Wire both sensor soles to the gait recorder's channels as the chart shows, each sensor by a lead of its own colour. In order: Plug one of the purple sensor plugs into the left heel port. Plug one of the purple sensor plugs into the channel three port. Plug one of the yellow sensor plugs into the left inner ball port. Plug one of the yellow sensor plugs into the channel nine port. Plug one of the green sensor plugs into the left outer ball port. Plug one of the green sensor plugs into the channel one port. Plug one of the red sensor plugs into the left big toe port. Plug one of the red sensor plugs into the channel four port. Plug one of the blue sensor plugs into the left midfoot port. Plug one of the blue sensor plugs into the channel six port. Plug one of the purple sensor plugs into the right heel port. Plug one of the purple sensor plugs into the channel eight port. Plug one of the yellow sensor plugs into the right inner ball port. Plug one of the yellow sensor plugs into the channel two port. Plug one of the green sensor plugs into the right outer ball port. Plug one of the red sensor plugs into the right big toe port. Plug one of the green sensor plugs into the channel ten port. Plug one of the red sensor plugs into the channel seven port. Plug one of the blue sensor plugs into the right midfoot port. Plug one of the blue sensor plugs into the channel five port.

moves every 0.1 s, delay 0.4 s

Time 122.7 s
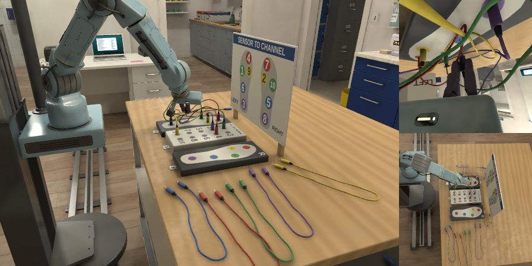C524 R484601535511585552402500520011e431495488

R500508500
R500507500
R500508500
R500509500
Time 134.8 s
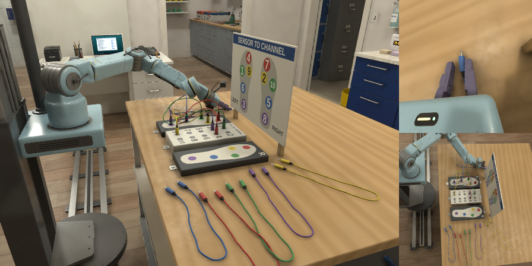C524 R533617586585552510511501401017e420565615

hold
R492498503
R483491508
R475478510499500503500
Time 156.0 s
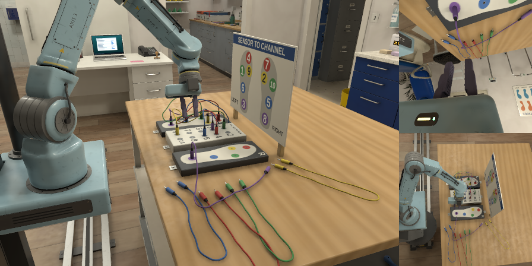C524 R496578459512586450597499523023e428482478

R511501495506503501500
R522503491511507502500
R529504487514509502500
R530503488516510502500
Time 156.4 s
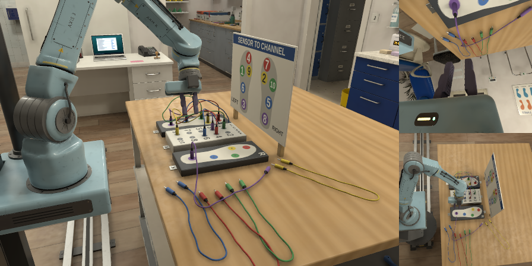C524 R496576459512585449597500523023e427481477

R531503487517510502500
R532503487516510501500
R532503488516510500500
R532503488517509500500
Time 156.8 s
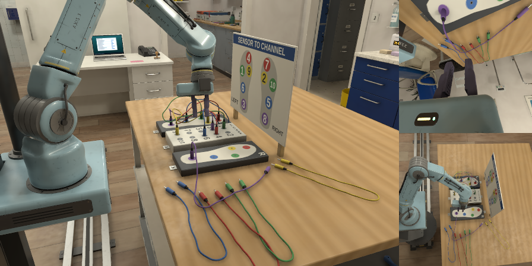C524 R506578456506593463599499512023e436481473

R532504488517509499500
R532506488517510498500
R530510489516510498500
R530514489516510497500
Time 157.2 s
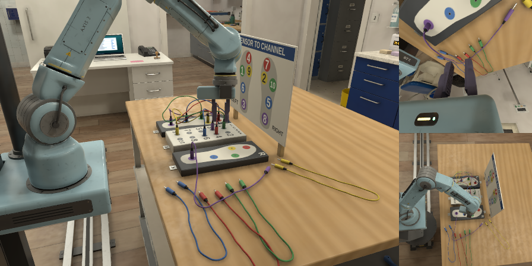C524 R519579450500599486600499497023e450484463

R527520490516510496500
R524524491517510496500
R520527493516510496500
R518530495516510495500
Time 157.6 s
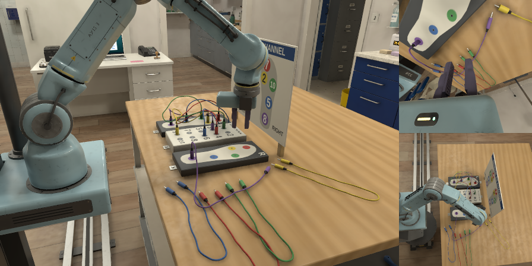C524 R532581446502600507599500484023e462488453

R517531496516510494500
R516531496515510493500
R514529496514509493500
R511524497512507494500
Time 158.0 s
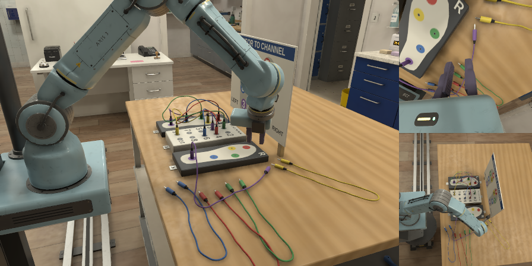C524 R542591442510595530595500469023e473495443

R507514498507504497500
R502505500
hold
hold
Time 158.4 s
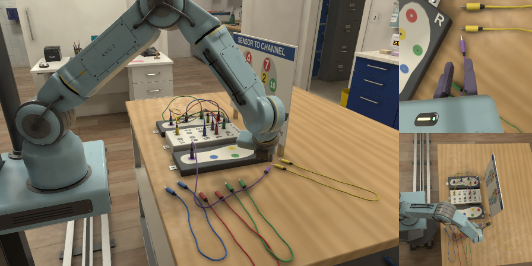C524 R550605440525583549589500454023e482503431

R501505505506500496500
R502508510512500493500
R503510510514500493500
R503509512514500493500
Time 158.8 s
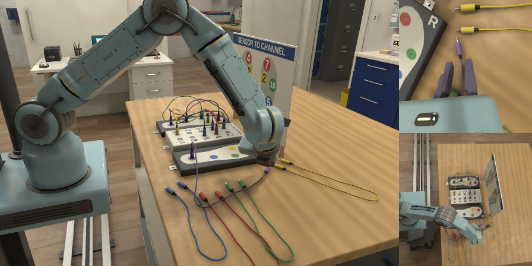C524 R551607440528581552588500453023e484506427

R503510511515500492500
R503510509514500492500
R502511506509500495500
R502511505505500497500
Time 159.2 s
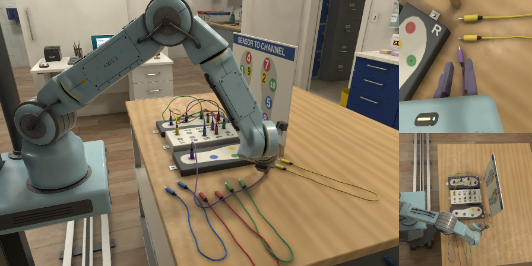C524 R552611444534569564588500453023e487509419

R501509503502500499500
R500507500
hold
hold
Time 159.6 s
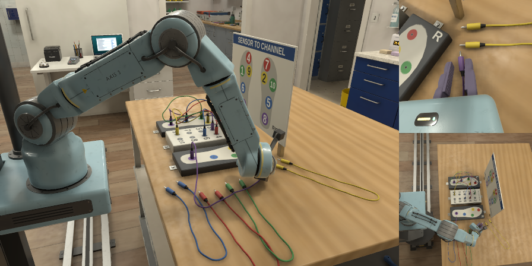C524 R554615447540554574588500453023e491517411

R500502500500500500477
hold
hold
hold
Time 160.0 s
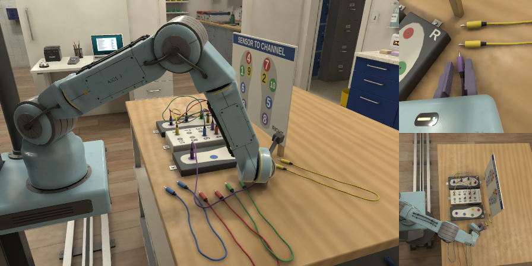C524 R554617448540553575588500452023e492520410

hold
hold
hold
hold
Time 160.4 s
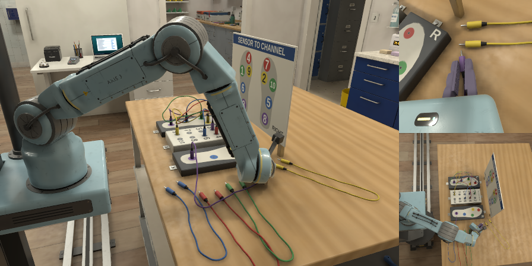C524 R554617448541552575588500453011e492520409

R499491500496497502500
R497480501492493504500
R493470504490490505500
R491468505488488505500
R491468505487487505500
R491467506486486504500
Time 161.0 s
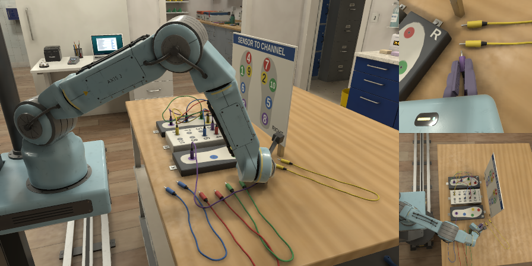C524 R554616448539554575589500454011e491519410

R490467506486486504500
R489467506486486503500
R488468507486486502500
R485470509486486502500
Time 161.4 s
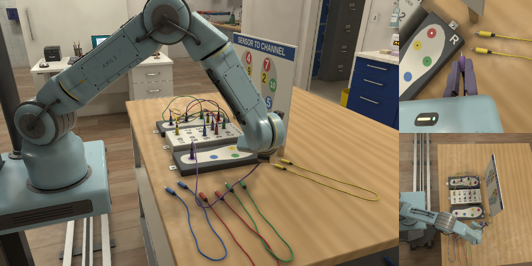C524 R550603449522569569595500470011e485507420

R482474513486487501500
R478479516485487500500
R474485518485486500500
R473491520486486499500
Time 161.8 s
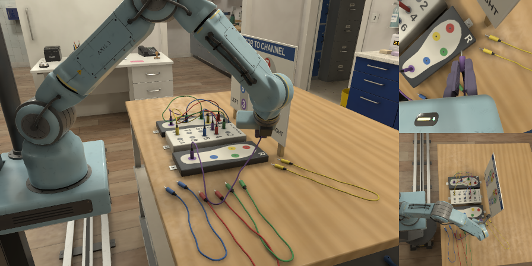C524 R546590451508581558599499488011e478497430

R472496521486486498500
R472499521486486497500
R472501521486487497500
R472501521486487496500
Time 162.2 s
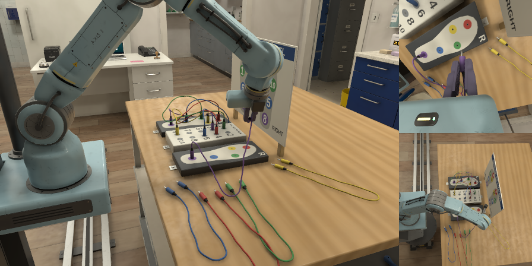C524 R536579458496593537599500510011e468490440

R473500521487486495500
R473500521487486494500
R474500521487487494500
R474499522488487493500
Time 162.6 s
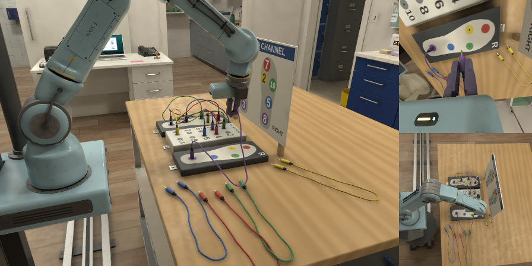C524 R526578466495598519596500528011e459485450

R474499521488487493500
R474500521488487492500
R476503522489487491500
R476508521490487491500
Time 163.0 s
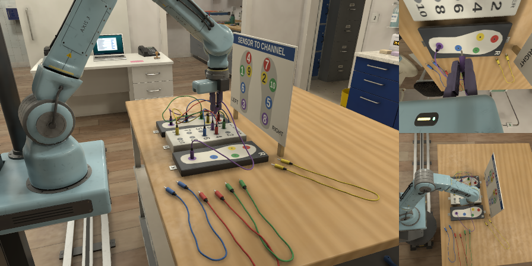C524 R512579476502600497587500550011e447481459

R479516518490487490500
R484523514490487490500
R491529509491490489500
R496533504492493489500e490521540
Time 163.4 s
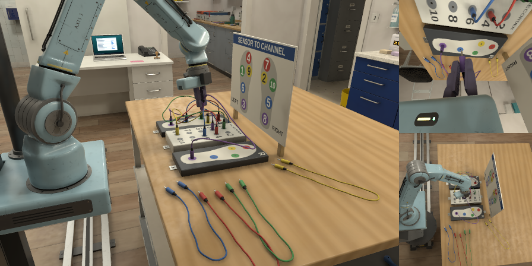C524 R501579485517597481575500566011e436479467

R499530502494497493500e495521534
R500523500497499497500
R500513499499500499500
R500505499
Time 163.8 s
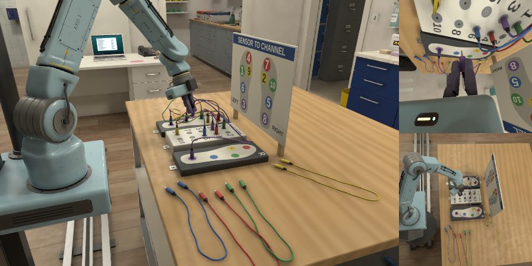C524 R495586491533591473563500578011e428483480

hold
hold
R499505500
R499510500
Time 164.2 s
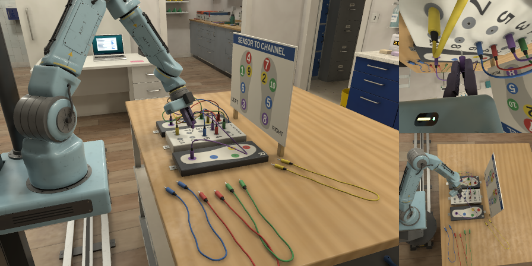C524 R494598492542585468560500580011e427490490

R499510500
R499508500
R500508500
R500508500
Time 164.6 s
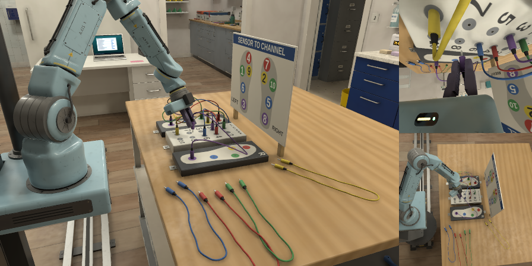C524 R494599492542585468560500580011e427491491

R500508500
R500510500
R500511500
R500511500
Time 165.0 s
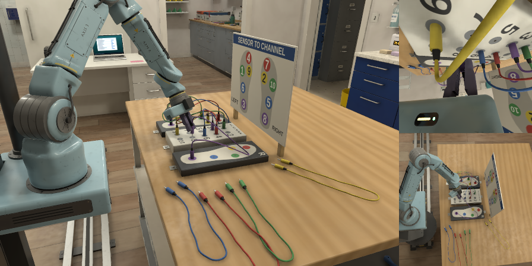C524 R494603492542585468560500580011e427493494

hold
hold
R500502500
R500499500
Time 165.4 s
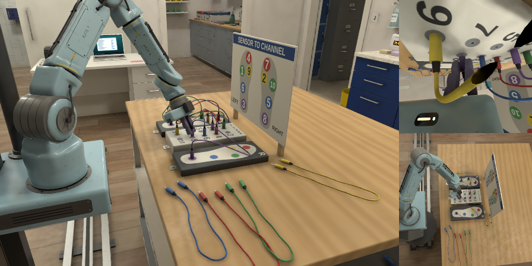C524 R494606492543585468560500580011e428496497

R500498500
hold
hold
R500498500500500500513
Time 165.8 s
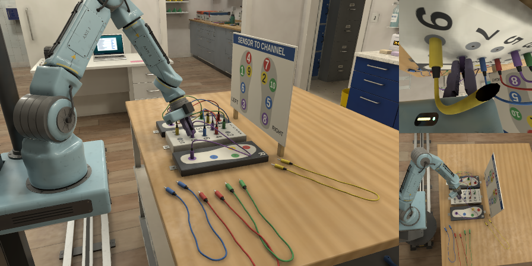C524 R494607492543585468560500580011e428496497

hold
hold
hold
R500495501
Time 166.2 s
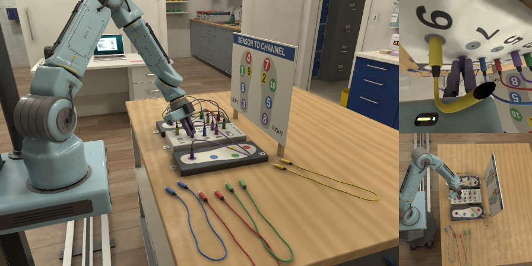C524 R494607492542585468560500580011e428496497

R500487504
R500476504
R500467502
R500459501
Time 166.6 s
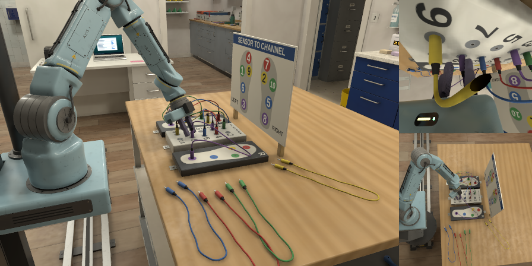C524 R494606492542585469560500580024e428496496

R500456501
R501458500
R501465500
R500476500
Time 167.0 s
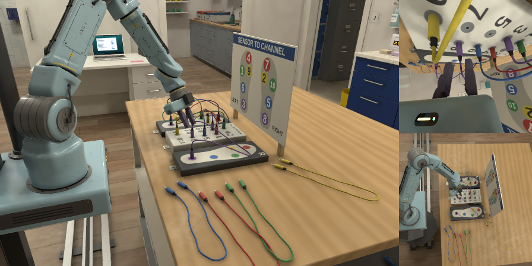C524 R494597493542585468560500580024e426489490

R500489500
hold
hold
R500500500500500499500
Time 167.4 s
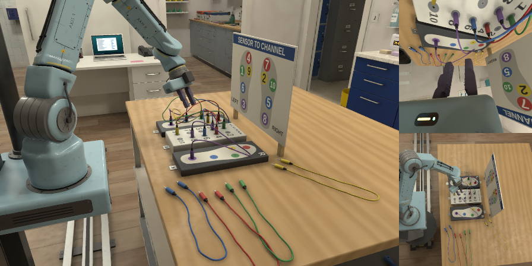C524 R494579493542585469560500580024e422480478

hold
hold
B500496500
B500485500
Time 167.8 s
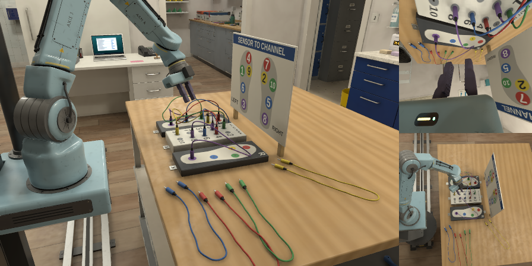C524 R494576493542585469560500580024e421479476

B500471500
B500464500
B500469500
hold
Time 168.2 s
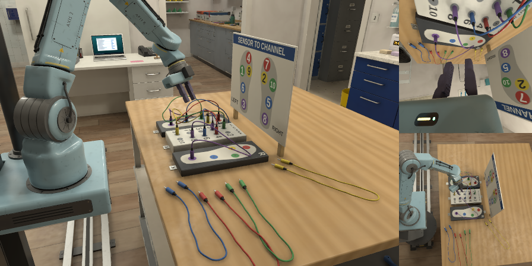C524 R494576493543585468560500580024e421479476

hold
hold
hold
hold
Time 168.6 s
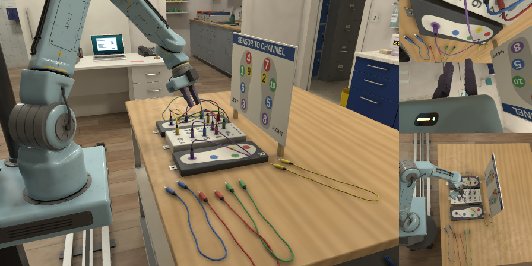C524 R499576480543585469560500580024e426479463

hold
R510501493502500503500
R522502486505501506500
R531502481507501509500
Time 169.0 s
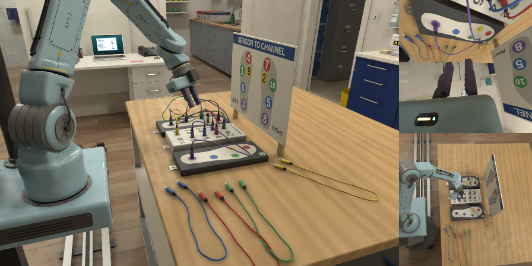C524 R499576480543585469560500580024e426479463

R535502478507501510500
R540503474508501511500e537505484
R542503473509501512500e537509489
R542503473510501512500e539512489
